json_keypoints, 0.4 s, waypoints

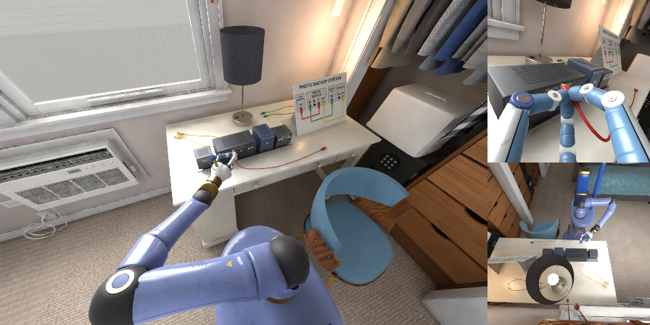R 524 5 117, 73 -68 1, -65 -70 -28, 1, tips 0 -7 141, 9 3 143, -9 3 143. Base. Camera 14 126 656, 63 -22 -75, -33 -95 0
{"arm": {"points": [436.3, 86.4, 115.9, 530.9, 12.0, 119.6, 517.1, -2.9, 113.7], "thumb": [0.0, -6.6, 141.2], "index": [9.4, 2.6, 142.6], "middle": [-9.0, 2.7, 142.6]}, "base": [0.0, 0.0, 0.000]}

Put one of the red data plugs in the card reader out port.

{"arm": {"points": [417.3, 175.0, 85.8, 524.8, 120.8, 83.3, 514.1, 103.4, 83.0], "thumb": [0.0, -3.8, 139.7], "index": [-6.7, -0.6, 133.5], "middle": [6.9, 0.4, 133.6]}}
